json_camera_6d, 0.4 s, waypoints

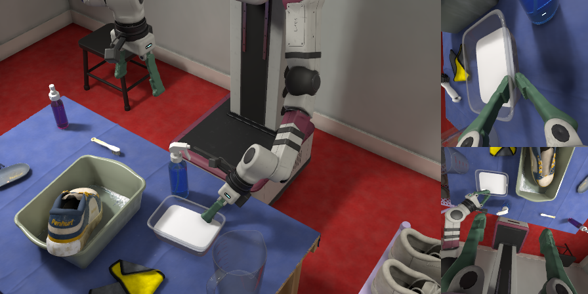R -180 -147 1142, 1 73 68, -80 -40 45, 100. L -30 176 1336, -59 68 44, 33 -29 90, 4. Camera 1075, -1 -73 -68
{"right": {"position": [-0.180, -0.147, 1.142], "rotation": [-0.599, 0.552, -0.580, -0.800, -0.400, 0.446], "gripper": 0.100}, "left": {"position": [-0.030, 0.176, 1.336], "rotation": [-0.742, -0.669, 0.054, 0.328, -0.291, 0.899], "gripper": 0.004}}

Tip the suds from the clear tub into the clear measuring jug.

{"right": {"position": [-0.180, -0.147, 1.142], "rotation": [-0.599, 0.552, -0.580, -0.800, -0.400, 0.447], "gripper": 0.100}, "left": {"position": [-0.030, 0.171, 1.331], "rotation": [-0.741, -0.669, 0.054, 0.327, -0.290, 0.899], "gripper": 0.000}}
